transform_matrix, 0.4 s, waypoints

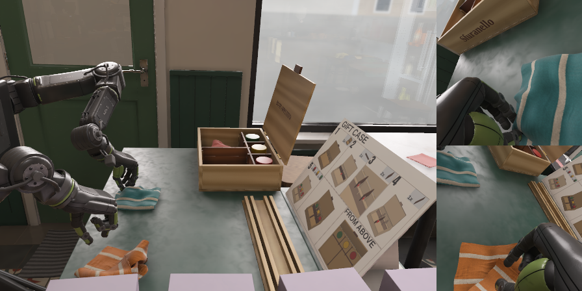R 421 -254 902, 0 1 -100, 77 64 0, 8, tips 15 30 124, 16 63 125, 6 44 74, -10 40 66, -22 39 60. L 412 99 818, -7 11 -99, -80 -60 -1, 7, tips 15 -35 124, 21 -57 125, 4 -57 125, -13 -53 122, -29 -55 110. Base. Camera 614 -832 1347, 9 92 -38, 100 -8 4
right matrix: -0.636 0.771 0.000 0.421 0.771 0.636 0.006 -0.254 0.005 0.003 -1.000 0.902; gripper: 0.008; thumb: 0.015 0.030 0.124; index: 0.016 0.063 0.125; middle: 0.006 0.044 0.074; ring: -0.010 0.040 0.066; little: -0.022 0.039 0.060
left matrix: 0.592 -0.803 -0.075 0.412 -0.794 -0.596 0.114 0.099 -0.137 -0.008 -0.991 0.818; gripper: 0.007; thumb: 0.015 -0.035 0.124; index: 0.021 -0.057 0.125; middle: 0.004 -0.057 0.125; ring: -0.013 -0.053 0.122; little: -0.029 -0.055 0.110
base: 0.000 0.000 0.000

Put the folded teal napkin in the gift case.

right matrix: -0.636 0.771 -0.001 0.421 0.771 0.636 0.006 -0.254 0.005 0.003 -1.000 0.902; gripper: 0.009; thumb: 0.016 0.030 0.124; index: 0.015 0.063 0.125; middle: 0.006 0.043 0.074
left matrix: 0.588 -0.805 -0.075 0.407 -0.797 -0.593 0.115 0.111 -0.137 -0.008 -0.991 0.833; gripper: 0.039; thumb: 0.015 -0.020 0.124; index: 0.021 -0.074 0.126; middle: 0.004 -0.074 0.126; ring: -0.012 -0.074 0.122; little: -0.027 -0.076 0.110
